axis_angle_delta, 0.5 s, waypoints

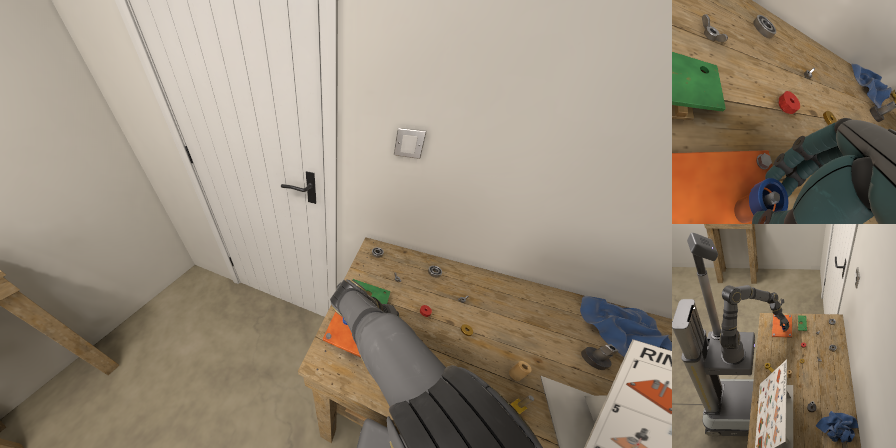R 367 203 50, 0 -1 -100, 63 -77 1, 20, tips 12 22 104, 20 55 105, 5 54 106. Base. Camera 19 194 644, 74 31 -60, 39 -92 0

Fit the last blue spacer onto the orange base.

position: 0.0 0.0 -1.4; rotation: 0.43 -0.25 -0.87 0.3; gripper: 0.6; thumb: 0.1 1.7 -0.5; index: -0.2 -0.8 -0.2; middle: 0.0 -0.9 -0.3
base: 0.0 0.1 0.0
